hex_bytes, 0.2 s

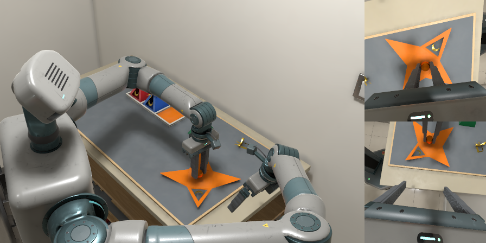R 225 1013 911, -24 93 29, 77 0 64, 128. L 78 1067 1075, 0 100 0, -77 0 -64, 30. Base. Camera 1115, 1 61 79, 100 -2 0

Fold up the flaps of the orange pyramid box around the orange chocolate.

7FE7FB7FD7E67EE7FB0077F97C17D88008047E4C94800800800
